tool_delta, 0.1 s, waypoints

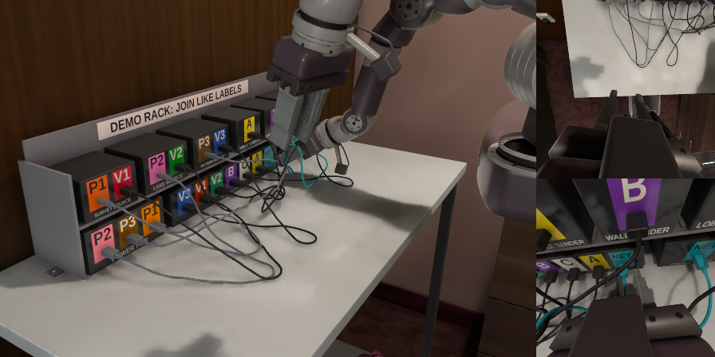R 44 440 1222, -73 57 38, 47 0 88, 27. L 32 196 638, -21 95 21, 69 -1 72, 30. Base. Camera 490, 0 38 93, 100 -1 0

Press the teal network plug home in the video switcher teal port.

R506497513495500504500 L500500500501500499500 B500500500
